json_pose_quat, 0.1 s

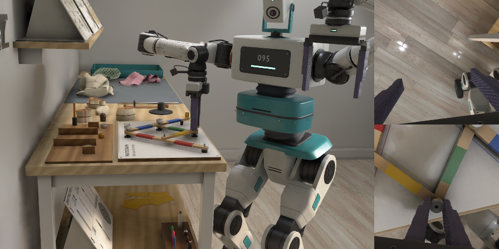R 315 -169 55, 0 0 -100, -90 -44 0, 23. L 426 370 273, 0 0 -100, 0 -100 0, 128. Base. Camera 1542 821 452, -74 -62 -24, -65 76 3
{"right": {"position": [0.315, -0.169, 0.055], "rotation": [0.000, 0.849, -0.528, 0.000], "gripper": 0.023}, "left": {"position": [0.426, 0.370, 0.273], "rotation": [0.000, 1.000, 0.001, 0.000], "gripper": 0.128}, "base": [0.000, 0.000, 0.000]}

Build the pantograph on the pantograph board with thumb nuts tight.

{"right": {"position": [0.314, -0.169, 0.055], "rotation": [0.000, 0.773, -0.634, 0.000], "gripper": 0.034}}
